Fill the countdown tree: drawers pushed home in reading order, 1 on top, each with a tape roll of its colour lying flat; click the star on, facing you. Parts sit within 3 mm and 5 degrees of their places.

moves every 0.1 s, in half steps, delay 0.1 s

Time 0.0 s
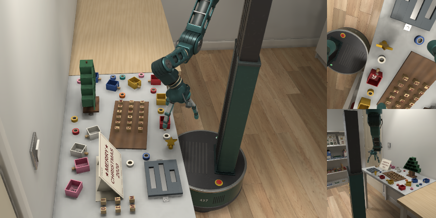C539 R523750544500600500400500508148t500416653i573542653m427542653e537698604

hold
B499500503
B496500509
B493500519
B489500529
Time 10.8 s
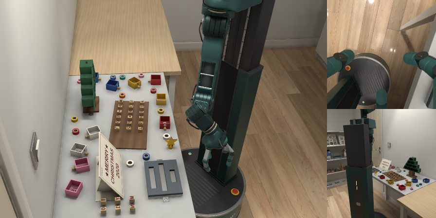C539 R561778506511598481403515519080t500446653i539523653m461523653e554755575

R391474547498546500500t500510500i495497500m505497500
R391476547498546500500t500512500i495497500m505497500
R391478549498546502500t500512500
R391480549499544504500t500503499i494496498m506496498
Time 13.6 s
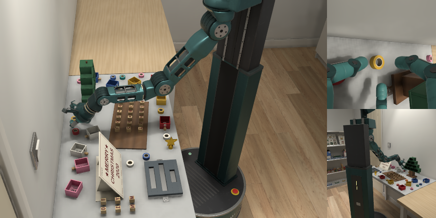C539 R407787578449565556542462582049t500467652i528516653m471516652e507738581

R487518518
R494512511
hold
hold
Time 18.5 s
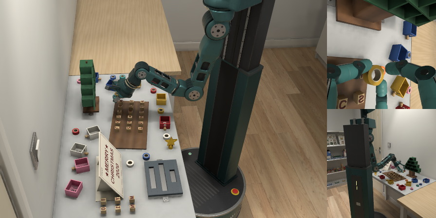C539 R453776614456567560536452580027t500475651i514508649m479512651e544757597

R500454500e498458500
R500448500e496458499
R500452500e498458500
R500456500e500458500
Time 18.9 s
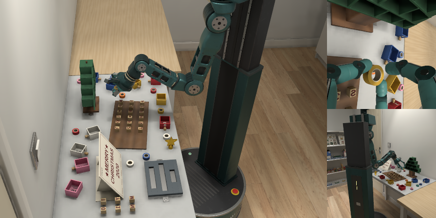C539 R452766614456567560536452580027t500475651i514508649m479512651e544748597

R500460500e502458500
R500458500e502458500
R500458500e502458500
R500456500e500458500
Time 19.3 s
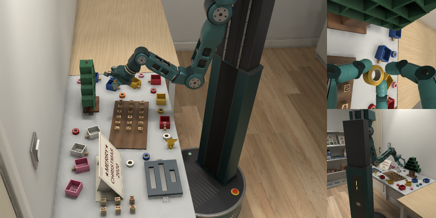C539 R452757614456567560536452580027t500475651i514508649m479512651e543739597

R500458500e502458500
R500462500e504458501
R500474500e508462501
hold
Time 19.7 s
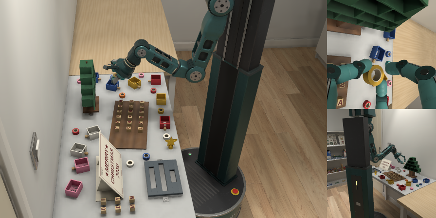C539 R452748614456567560536452580027t500475651i514508649m479512651e544730597

hold
hold
hold
hold
R495506515497504506500
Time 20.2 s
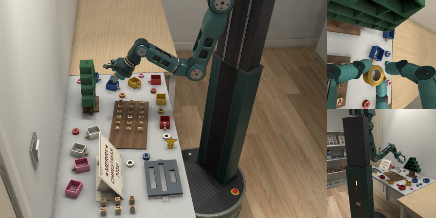C539 R452748614456567560536452580027t500475651i514508649m479512651e544727597

R489514533496508512500
R482524548495510515500
R478532561495512515500
R483544580496510510500
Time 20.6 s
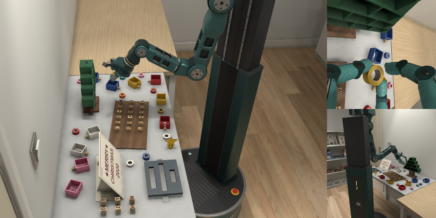C539 R450751620455565561543456579027t500475651i514508649m479512651e546727599

R491554592496506499500
R509560595497498483500
R529560592497486469500
R558558581496474465500
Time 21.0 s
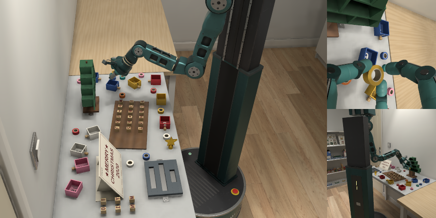C539 R448762639458568561546458578027t500475651i514508649m479512651e544727602

R578552568492468472500
R591544552493466493500
R593534540495470515500
R584524522497478530500
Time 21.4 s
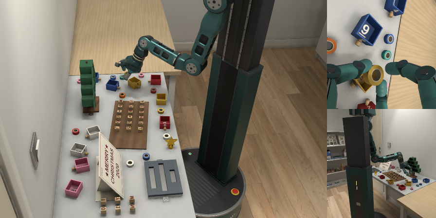C539 R464774654458577548520456587027t500475651i514508649m479512651e547727607

R569516513498486534500
R545512510501492529500
R521514510503498519500
R500516512502500511500
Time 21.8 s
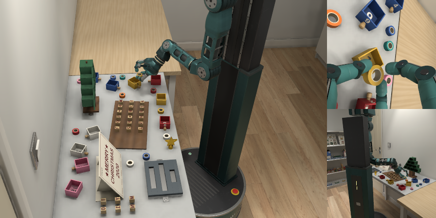C539 R478777657437566541518461591027t500475651i514508649m479512651e560729599

R488516510502500502500
R488508508
hold
R500500500
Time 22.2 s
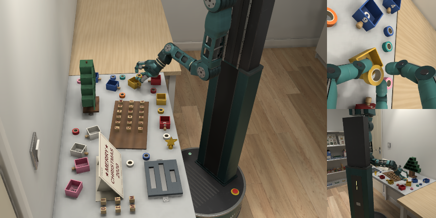C539 R477780659434563541520461590027t500475651i514508649m479512651e559729600

hold
R498502500
R487510504
R476518510
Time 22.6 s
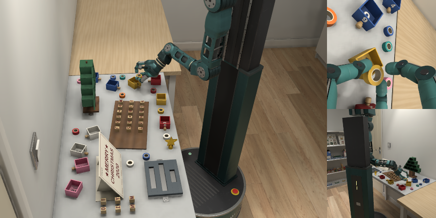C539 R477780659434563542520461590027t500475651i514508649m479512651e559729600

R471522513
R475522514
R482518511
R487512508t500505499m508495497
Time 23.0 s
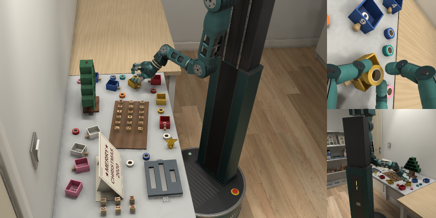C539 R471785662434563542520461590027t500475651i514508649m479512651e555728605

hold
Rt500504499m506497498
R500500500t500502499m501499499
Rt500500499m499501500
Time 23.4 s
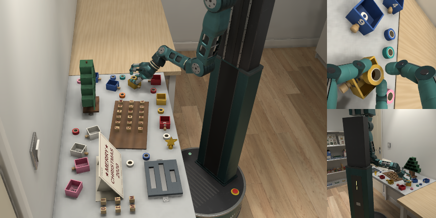C539 R470786663434563542520461590027t500474652i514508649m480512651e553728606

Rt500499499i501501500m498501500
Rt500498500i502501500m498501500
Rt500498500i503502500m498501500
Rt500495500i508504501m495503500
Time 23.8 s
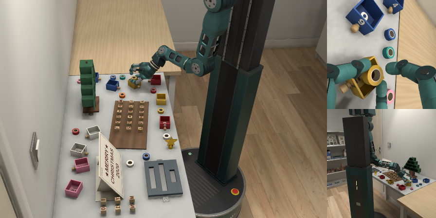C539 R469787663434563542520461590031t500472652i514508649m478513652e553728607

Ri511506502
Rt500497501i510506503m496502501
hold
Ri504502501m498501500
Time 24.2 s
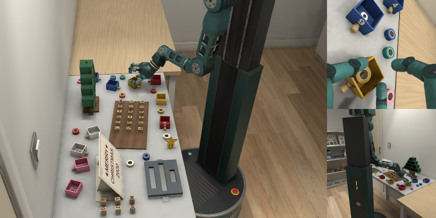C539 R470787663434563542520461590045t500467652i524514651m473516652e553728607

hold
hold
R496486499501500496500t500495500i505503501m495503501
R490474498502496488500t500490500i509505501m492505501
R477476494508490475500i508505500m493504500
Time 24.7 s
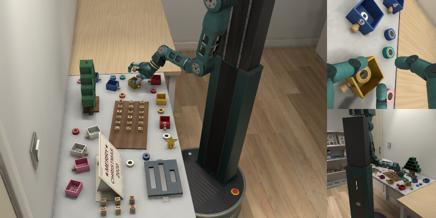C539 R469786663435563542519461590052t500466653i529517652m470517652e553728606

R465484490516484464500
R458482487526476452500
R456480483534468445500
R464480482539458448500
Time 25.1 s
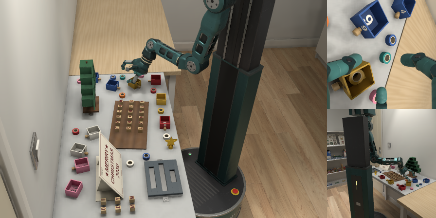C539 R463781661447573543497448585069t500457653i537521652m464521652e545726611

R477482482540448454500
R492486485539442460500
R500488488536436463500
R508492491530434466500
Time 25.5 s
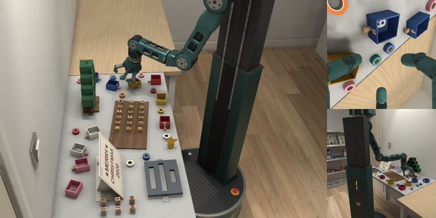C539 R458778658457576548455436562069t500457653i537521652m463521652e534723611

R513496494526432466500
R517502495524430465500
R519504495524430465500
R523506496522430463500
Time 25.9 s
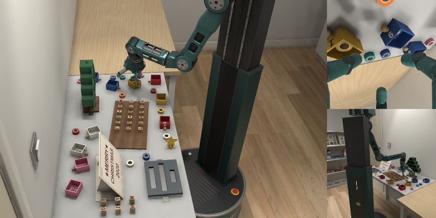C539 R461777656453578541416446508069t500457653i537521652m463521652e534724609

R527508496519432461500
R529510497519432461500
R531512499519432461500
R533516497519432459500
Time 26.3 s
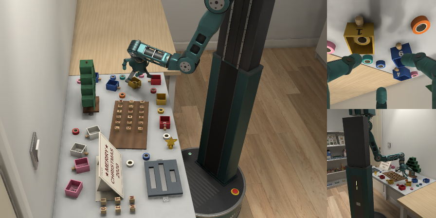C539 R465778655457585531413469463069t500457653i537521652m463521652e537725607

R535518496519432461500
R537518496518436466500
R535518496515442472500
R529514497511454480500
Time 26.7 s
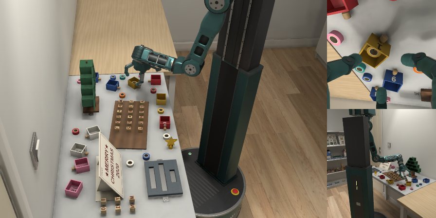C539 R474782654470593524443503418069t500457653i537521652m463521652e543727604

R523512498511464486500
R516510499508474491500
R513508496505480495500
R509504497503490496500
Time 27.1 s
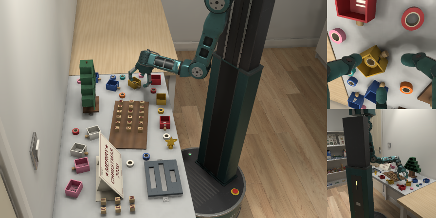C539 R479785654475594523470515406069t500457653i537521652m463521652e550728602

hold
R500500500500500500500
hold
R500502502
R495514503
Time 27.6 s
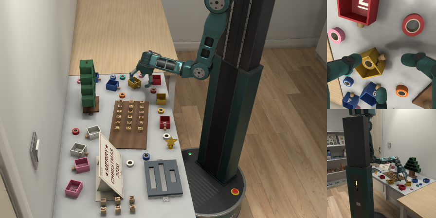C539 R480786653476594523475516405069t500457653i537521652m463521652e552728601

R491528507
R490532509
R493530507t500503500i498499500m502499500
R493526505t500505500i496498500m504498500
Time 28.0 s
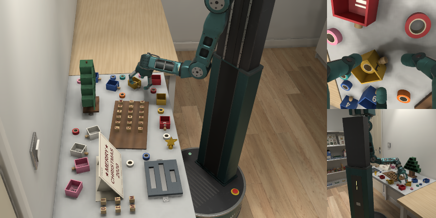C539 R479791655476594523475516405069t500457653i537521652m463521652e549728602

R495518505t500505500
R498508502t500501500i499500500m501500500
R500502500t500505499i495497499m505497499
Rt500501500i498499500m502499500
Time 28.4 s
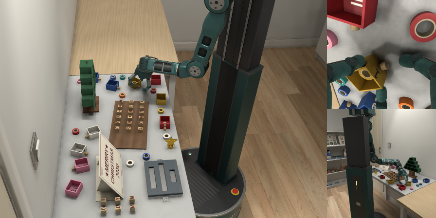C539 R478795655476594523475516405061t500462653i534520652m466519652e547728603

Rt500503499i497498499m503498499
Rt500507498i493496498m508495498
Rt500511497i488493496m513492496
Rm513492496
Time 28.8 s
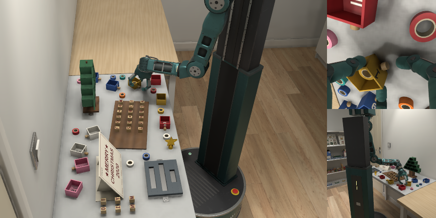C539 R478795655476594523475516405053t500464652i528516651m469518652e547728603

Rt500512497i492496498m515492496
hold
hold
hold
R500486500
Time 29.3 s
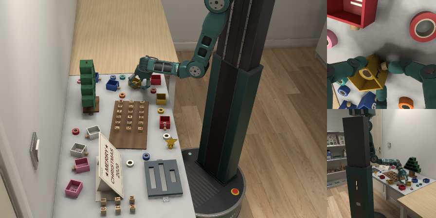C539 R478795655476594523475516405044t500465652i518510648m469518652e548728603

R498468500
R485454493500502500500
R470444485
R456432470500494500500
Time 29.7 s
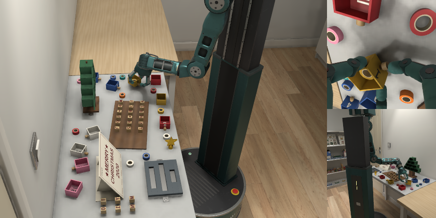C539 R477789655476594523474516405044t500466652i518510648m469518652e548728603

R448424457500484500500
R450418445500470500500
R456416438498458500500
R460418435498450500500
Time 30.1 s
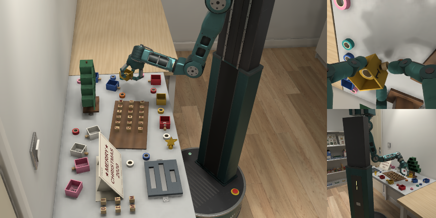C539 R467773646473594520485517402044t500466652i518510648m469518652e544727602

R462418435500444502500
R462420435500442502500
R462426437500444500500
R463434443500450502500
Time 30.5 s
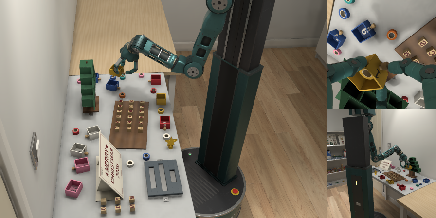C539 R458755632467594508525516404044t500466652i518510648m469518652e542727601

R463444451499458506500
R467458466498470510500
R471476479498482514500
R473488489498492510500
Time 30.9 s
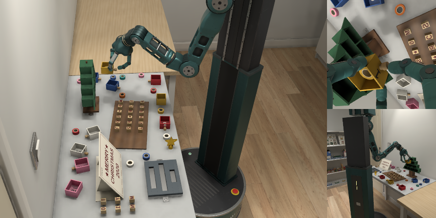C539 R450743621463593497552518417044t500466652i518510648m469518652e537726601

R474494496
R482498497
hold
hold
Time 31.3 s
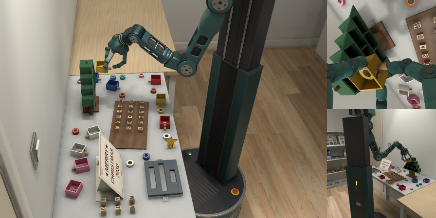C539 R445741619460591495554520418044t500466652i518510648m469518652e535725601

hold
hold
hold
R494504497498506512500
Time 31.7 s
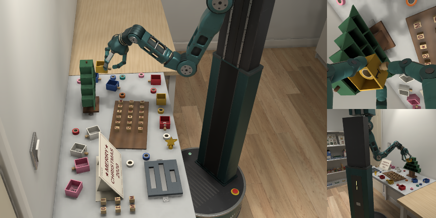C539 R445741619460591495554520418044t500466652i518510648m469518652e535725601

R489510492499512520500
R491508492500510514500
R495502495499504506500
R495504495
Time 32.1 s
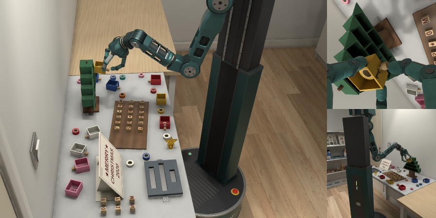C539 R443743618451587497547524415044t500466652i518510648m469518652e539726600

R495506495
R490500500501494492500
R485492506501490484500
R479486507501488482500
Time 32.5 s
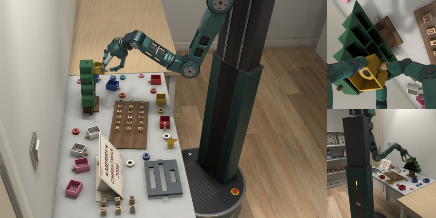C539 R442743618453588497549523416044t500466652i518510648m469518652e537725600

R475488506501488482500
R475490504502490486500
R477492502501494492500
R488496500
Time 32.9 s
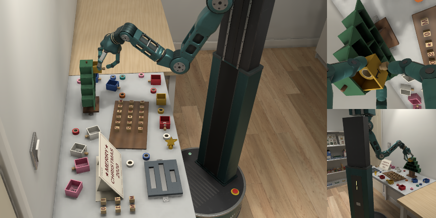C539 R437741619464593494558517421044t500466652i518510648m469518652e526721602

hold
hold
hold
Rt500508498m511494496
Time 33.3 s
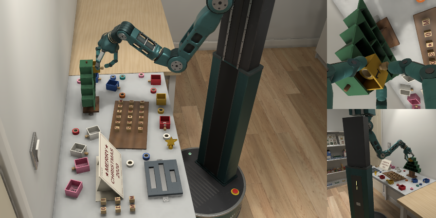C539 R436740619465594494559517421044t500466652i518510648m469518652e524720602

Rt500503499m504498499
Rt500499500m499500500
Rt500499500i501501500m499501500
Rt500499500i502501500m499501500
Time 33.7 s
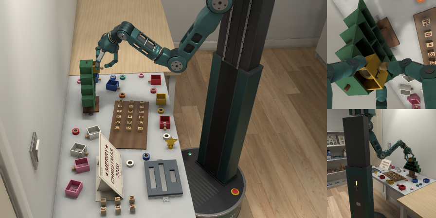C539 R436741619465594494559517421046t500464652i518510648m468519652e524720602

Rt500498500i503502500m499501500
Rt500495500i508505502m496502500
Rt500493500i514508503m494503500
Rt500496500i513508503m496502500
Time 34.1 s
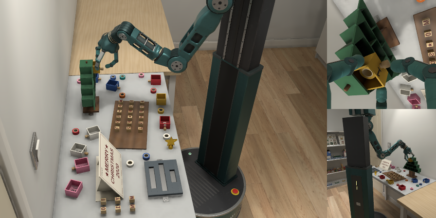C539 R436741619465594494559517421056t500460652i524514649m465520652e524721602

Ri510506502m499501500
R502500500i506503502
R512504500500502500500
R526508504498504500500
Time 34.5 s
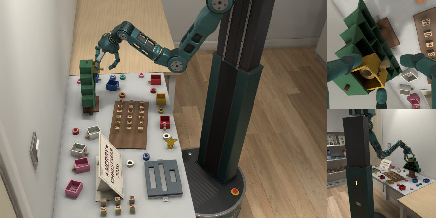C539 R436741619465594494559517421069t500457652i536521652m463522652e524721602

R538518512498510498500
R547528524496514497500
R539528533496518497500
R527522535496518497500
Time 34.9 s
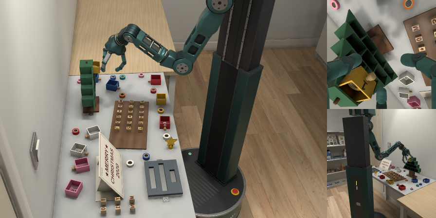C539 R444745622466594495553514416069t500457652i537521653m463522652e530723602

R508514528496514497500
R492506521496510499500
R480494509
R472488499
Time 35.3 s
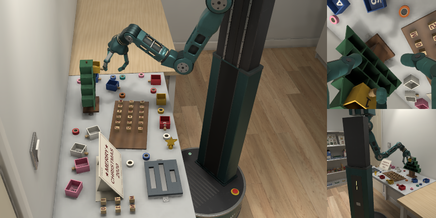C539 R446748628466594495545512411069t500457652i537521653m463522652e532724604

R468490495
R468496495
R474498496
R484500497
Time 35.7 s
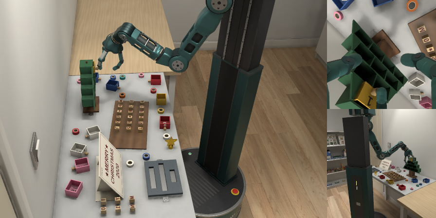C539 R440746627467594495544511411069t500457652i537521653m463522652e526721604

R490500498
R494500499
hold
hold
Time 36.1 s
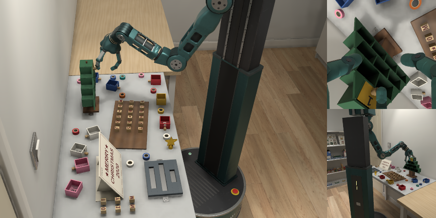C539 R437746627467594495545511411068t500457652i537521653m464521652e524720604

R516500503
R534502506500502498500t500502500i497498500m502499500
R551510512499504494500t500508500i495497500m504498500
R564518519498508488500t500505500
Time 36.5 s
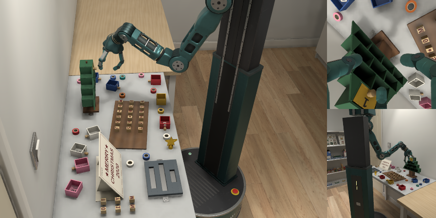C539 R441746628467594496544511411066t500458652i535520653m464521652e526721604

R575534527498516477500t500505500i495497500m504498500
R584548534499522469500t500504500m504498500
R585556536497524467500t500501500i498499500m501499500
R585560538496526465500t500504499i494497498m506497498
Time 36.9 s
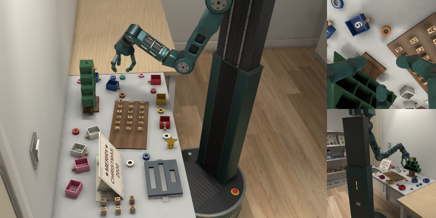C539 R459754634483599497534503406054t500465652i530517653m469518652e532724605

R587562539496528463500t500501500i499500500m502499500
R587564539496528465500t500503499i497498499m503498499
R587564539497528467500t500500501i502501501m499500501
R585562536497526471500
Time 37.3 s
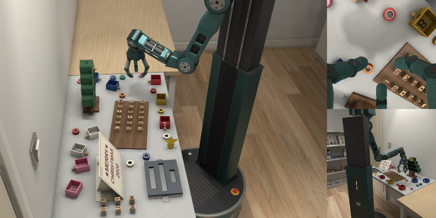C539 R478768642508599494513493401048t500468652i527516652m472516652e536725607

R578560531497522479500
R567556525498516489500
R552544517498512498500
R537536508499508504500
